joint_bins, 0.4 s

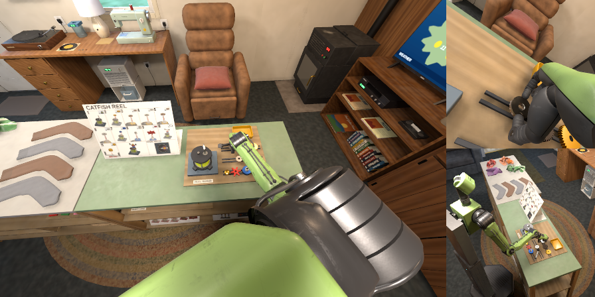R joints 7 19 85 -60 34, 518 -340 30, 0 0 -100, 86 -50 0, 19, tips 17 23 107, 17 69 108, 6 45 63, -10 42 56. Torso joints 816. Base. Head -31 56. Camera 111 -37 759, 48 -29 -83, -51 -86 0

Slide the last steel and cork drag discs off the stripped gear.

130 123 117 139 120 11 128 128 128 128 128 128 128 128 128 128 128 128 128 128 128 128 128 128
